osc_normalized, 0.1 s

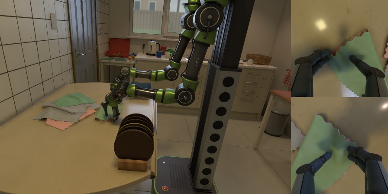R 575 -116 799, 4 4 -100, -71 -71 -5, 39, tips 0 -29 145, 12 28 147, -12 28 146. L 556 122 801, 12 -8 -99, 81 -56 14, 49, tips 0 34 145, 12 -33 147, -12 -33 147. Base. Camera 305 1119 1342, 3 -93 -36, -100 -6 6

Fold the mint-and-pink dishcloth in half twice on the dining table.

[0.000, -0.001, 0.010, 0.000, 0.000, 0.000, 0.37, 0.000, 0.000, 0.000, 0.000, 0.000, 0.000, 0.000, 0.000, 0.000, 0.000, -0.001, 0.008, 0.000, 0.000, 0.000, 0.20, 0.000, 0.000, 0.000, 0.000, 0.000, 0.000, 0.000, 0.000, 0.000, 0.000, 0.000, 0.000]
